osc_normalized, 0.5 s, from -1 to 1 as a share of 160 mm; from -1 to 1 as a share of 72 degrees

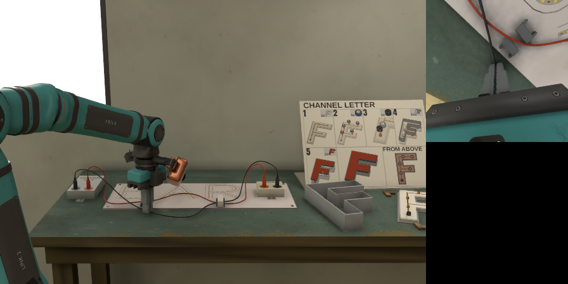R 422 -201 10, 1 2 -100, 82 -58 0, 2. Camera -915 -343 533, 97 -3 -24, -3 -100 0

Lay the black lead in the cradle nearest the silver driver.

[0.267, -0.081, 0.114, 0.312, -0.151, 0.208, 1.00]
